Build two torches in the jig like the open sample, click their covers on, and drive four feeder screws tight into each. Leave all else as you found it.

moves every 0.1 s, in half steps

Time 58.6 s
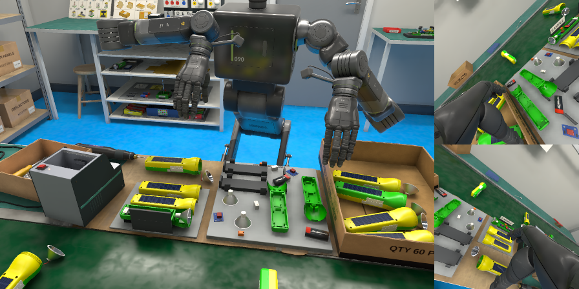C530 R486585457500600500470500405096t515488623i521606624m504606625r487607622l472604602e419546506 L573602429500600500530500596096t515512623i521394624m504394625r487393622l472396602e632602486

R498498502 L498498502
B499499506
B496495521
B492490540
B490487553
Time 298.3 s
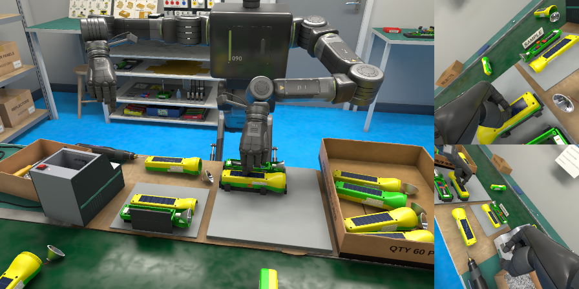C530 R423589466500600500534500406005t515533625i516561626m507544574r490540566l479539560e391551562 L520622433499600500516501599000t511458623i517451625m506455563r490457556l478458551e604572471

L505484502i505526486
L504474503t506481492i503519491
L502480504t506484494i503515493m500500501r500500501l500500501
L503490501t506482493i503517492m500500502r500501501
Lt506475489i504523488
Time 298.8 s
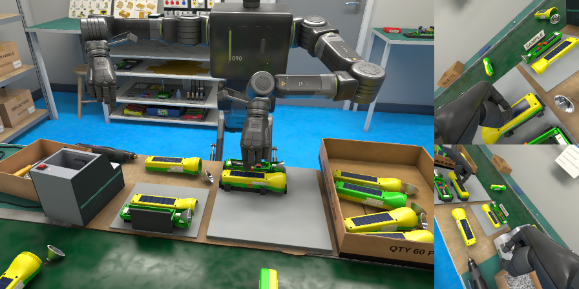C530 R423589466500600500534500406005t515533625i516561626m507544574r490540566l479539560e391550562 L521619433500600500516500599000t511458624i517451625m506455564r490458557l478458552e604571471

Lt507472487i506526486m500499500
Li505526486m500500499r500499499
Lt507477490i505522489m500499497r500499498l500499498
Lt506486495i503514494r500499498
Lt505495498i502505498m500499497r499499498l500499498
Lt505499499i502501500m500500499l501500500
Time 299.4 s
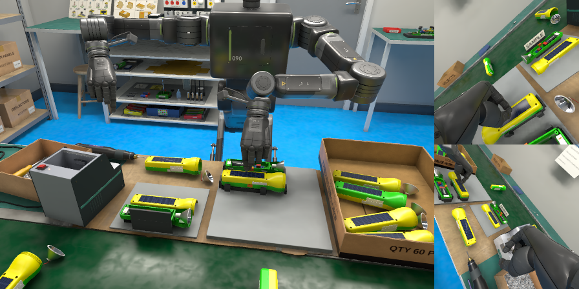C530 R423589466500600500534500406005t515533625i516561626m507544574r490540566l479539560e391550562 L521619433500600500516500599000t510458624i517451625m506454561r490457555l478457550e604571471

Lt504498499i502501500m500501503r500501502l501501502
Lm500502505r500502504l501502503
Lm500501505l501502503
R504498500t500499500i499502500 L504496503r500501503l501501503
R508500494t500493500i499507500 L515486504m500500502
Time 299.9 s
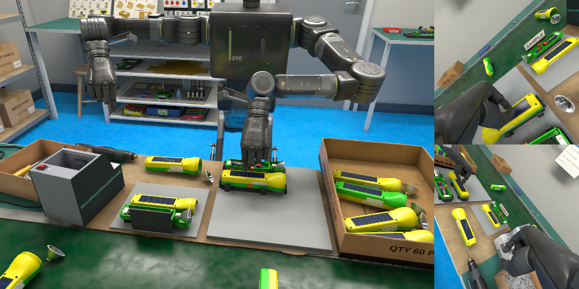C530 R423589466500600500534500406005t515532625i516561626m507544574r490540566l479539560e391550562 L521619433500600500516500599000t513459623i519449626m506456566r490459559l479460553e604571471

R516504486500502500500t500488500i499513500 L533476504500502500500
R529516473500506500500t500484500i500516500 L568468508500508500500
R541528461500510500500t500482500i500517500 L600466515500514500500e600472535
R547534454498512501500t500482499i500517499 L617468518500518500500e616468549
R549536453498514501500t500483499i500516499 L619466517500520500500t501497499e617468562
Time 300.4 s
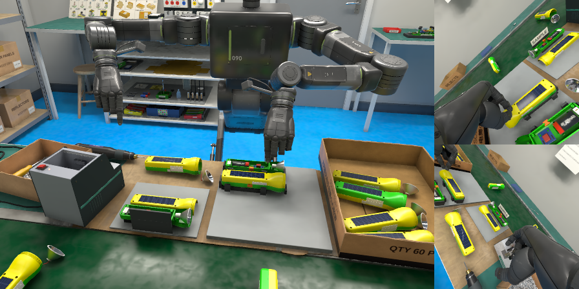C530 R430594458500600500529500404039t515510625i515584626m507544574r490540566l479539560e391551552 L539612436500600499524501597000t513459623i519449626m506456567r490459560l479460554e623566477

R547536454498516501500t500489500 L619466517502522499500m500500501e612470574
R544534453500516500500i500505500 L617466518502522499500e605470583
R544536453500518500500 L619466517502522499500e598470591
R547536454498518501500 L616466516500522500500e584472595
R546534452498518501500 L607468516500518500500e569474591
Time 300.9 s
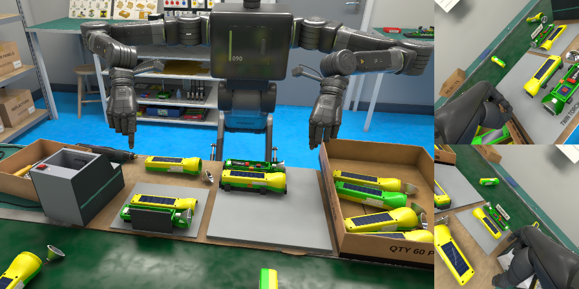C530 R442604446500600500514500401055t515499625i515594625m507544574r490540566l479539560e394554535 L569604440500600500542500591000t512459623i519449626m506456568r490459560l479460554e649558499

R545536455498518501500 L595472515500514500500
R544538453500518500500 L576478511502510499500
R544536453500518500500 L554482508500506500500
R543536451500518500500 L529492506
R544536453498516501500 L511496504500502500500
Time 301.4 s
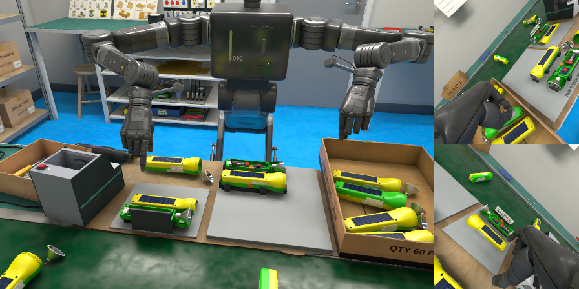C530 R453614433500600500499500400055t515499625i515594625m507544574r490540566l479539560e402559518 L586599442500600499549500587000t512459623i519450626m506456568r490459560l479460554e659555514

R544536453498514501500
R542536454498514501500
R540534459498512501500e542516449 L498498501
R536530463498508501500
R526524475500504500500
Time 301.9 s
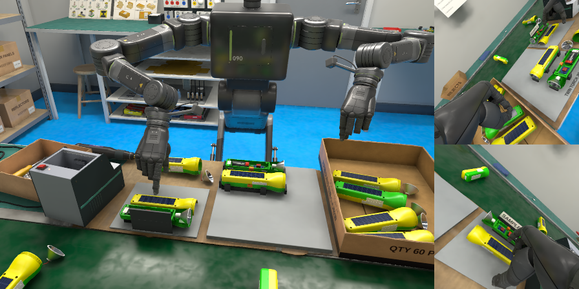C530 R464624421499600500488500401055t515499625i515594625m507544574r490540566l479539560e413564503 L586599442500600500550500587000t512459623i519449626m506456568r490459560l479460554e659555514

R512522488500502500500
R503512496
R500504500
hold
hold
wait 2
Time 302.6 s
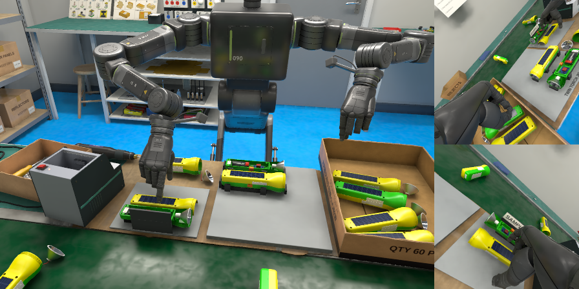C530 R466627419499600500487500401055t515499625i515594625m507544574r490540566l479539560e415566501 L586599442500600500550500587000t512459623i519449626m506456568r490459560l479460554e659555514

hold
R496496502 L497498504
R495496503
hold
L498498501
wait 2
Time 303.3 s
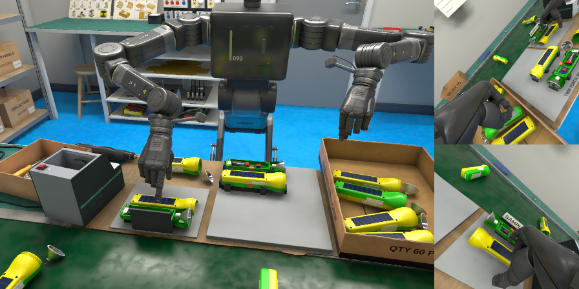C530 R465627419499600500487500401055t515499625i515594625m507544574r490540566l479539560e415566502 L586599442500600500550500587000t512459623i519450626m506456568r490459560l479460554e658555514

hold
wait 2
R501514502499502498500
R500530500
R499534503
R499524503
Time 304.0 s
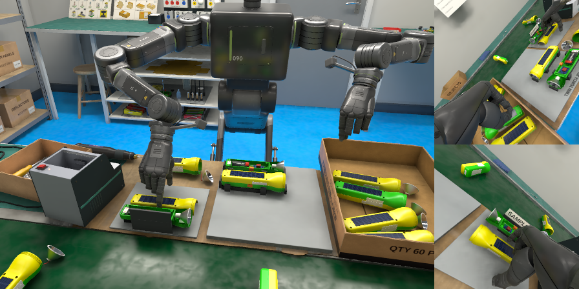C530 R465632419500600500486500401055t515499625i515594625m507544574r490540566l479539560e415568502 L586599442500600500550500587000t512459623i519449626m506456568r490459560l479460554e658555514

Lt502497499
hold
hold
Rt500501500i500497500
Rt500507500i500491500
Rt500510500i500488500
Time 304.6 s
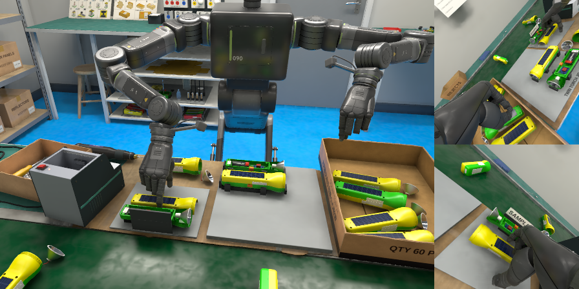C530 R465633419500600500486500401051t515501625i515591625m507544574r490540566l479539560e415569502 L586599442500600500550500587000t512459623i519450626m506456568r490459560l479460554e658555514

Rt500510500i500489500
Rt500509500i500495500
Rt501500500i500497500l500500499
Rt501500500i500497500m500500498r500500498l500500498
Rt500502500i500499500m499500500r499500500l499500500
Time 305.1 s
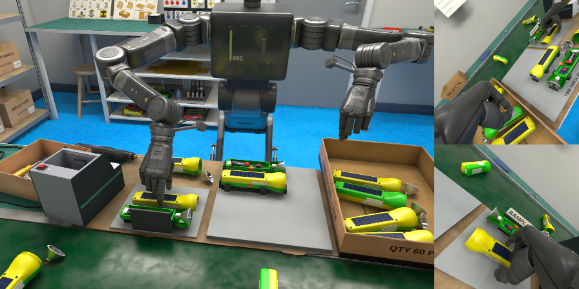C530 R465633419500600500486500401037t515510625i515580625m507544574r490540566l479539559e415569502 L586599442500600500550500587000t512459623i519450626m506456568r490459560l479460554e658555514

Rr500500501l500500501
Rt500500499i500499500m500500501r500500501
Rt500500499i500497500m500500499r500501499l501500499
Rt500501500i500501500m501500500r500501500l501500500
Ri500501500
Rm500500501r500500501l500500501
hold
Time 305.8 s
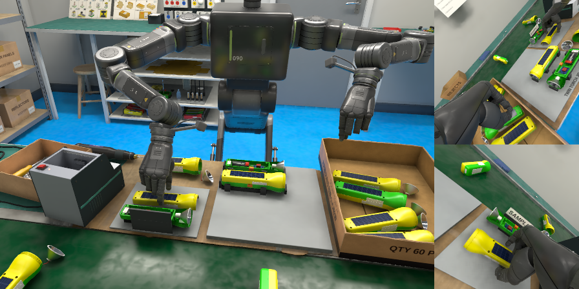C530 R465633419500600500486500401033t515514625i515580625m506544574r490540566l479539560e415569502 L586599442500600500550500587000t512459623i519450626m506456568r490459560l479460554e658555514

R499498503
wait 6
R503500496500496500500
R507502492500492500500
R507506492
R502510499
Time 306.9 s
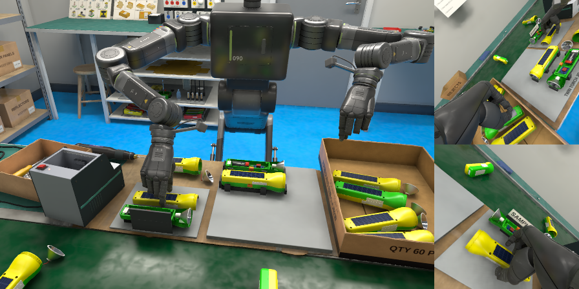C530 R466634418500600500490500401033t515514625i515580625m506544574r490540566l479539560e416569501 L586599442500600500550500587000t512459623i519450626m506456568r490459560l479460554e658555514

R499508503
hold
hold
Rt500503500i500497500
R498498501t500505500i500495500
Ri500495500
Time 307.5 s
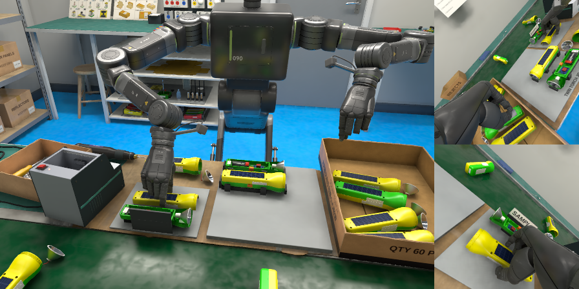C530 R466635418500600500490500401030t515516625i515577625m506544574r490540566l479539560e416570501 L586599442500600500550500587000t512459623i519450626m506456568r490459560l479460554e658555514

R498498501t500505500i500495500
Rt500504500i500495500
Rt500504500i500495500
Rt499500500i500499500
Rt500506499i501493499m500500499r500500499l500500499
